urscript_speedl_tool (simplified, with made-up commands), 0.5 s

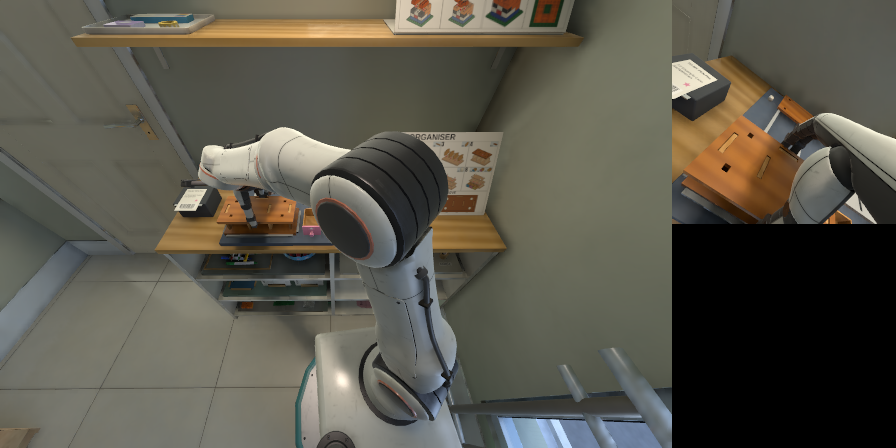R -268 557 540, 1 100 -1, -1 1 100, 118, tips 22 -4 177, 34 136 178, 9 136 178, -14 61 79, -31 60 72. Base. Camera 656, 0 77 64, 100 0 0

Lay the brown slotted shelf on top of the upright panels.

speedl(in_tool([0.000, 0.000, 0.002, 0.00, 0.00, 0.00]), a=5)
rq_move(20)
set_thumb([-0.003, -0.073, -0.003])
set_index([0.002, 0.041, -0.003])
set_middle([0.000, 0.041, 0.001])
set_ring([0.000, 0.000, 0.000])
set_little([0.000, 0.000, 0.000])
set_base([0.000, 0.000, 0.000])
